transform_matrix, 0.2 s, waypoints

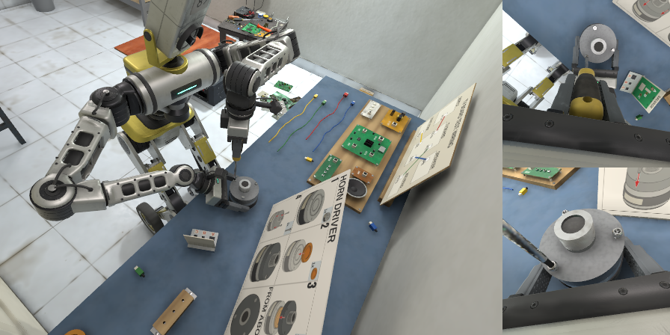R 439 -52 805, 56 66 -50, 76 -65 0, 92. L 401 -57 994, 0 0 -100, 66 -76 0, 32. Base. Camera 749 -440 1538, -39 51 -77, 71 69 10
right matrix: 0.325 0.762 0.560 0.439 0.378 -0.647 0.662 -0.052 0.867 -0.004 -0.498 0.805; gripper: 0.092
left matrix: 0.755 0.656 0.002 0.401 0.656 -0.755 0.004 -0.057 0.004 -0.002 -1.000 0.994; gripper: 0.032
base: 0.000 0.000 0.000

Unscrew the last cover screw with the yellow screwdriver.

right matrix: 0.327 0.760 0.561 0.440 0.378 -0.649 0.660 -0.052 0.866 -0.004 -0.500 0.804; gripper: 0.088
left matrix: 0.360 0.933 0.001 0.401 0.933 -0.360 -0.005 -0.058 -0.004 0.003 -1.000 0.993; gripper: 0.018
